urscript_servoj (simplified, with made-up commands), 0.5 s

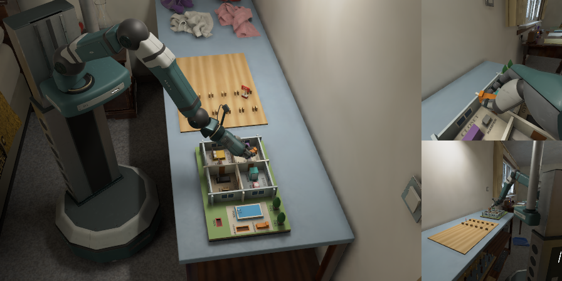R joints -24 53 96 -25 60, 689 321 114, 25 68 -69, 94 -34 1, 4, tips 15 33 124, 16 60 125, 7 45 63. Torso joints 668. Base. Camera 1306 -474 1214, -50 48 -72, 69 73 0
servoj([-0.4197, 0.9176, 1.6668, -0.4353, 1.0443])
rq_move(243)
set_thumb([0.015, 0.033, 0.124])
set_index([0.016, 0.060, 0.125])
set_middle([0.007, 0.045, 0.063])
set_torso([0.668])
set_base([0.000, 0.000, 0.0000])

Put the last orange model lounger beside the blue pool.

servoj([-0.2524, 0.9844, 1.5140, -0.3477, 1.0303])
rq_move(255)
set_thumb([0.016, 0.040, 0.122])
set_index([0.017, 0.053, 0.123])
set_base([0.000, 0.000, 0.0005])
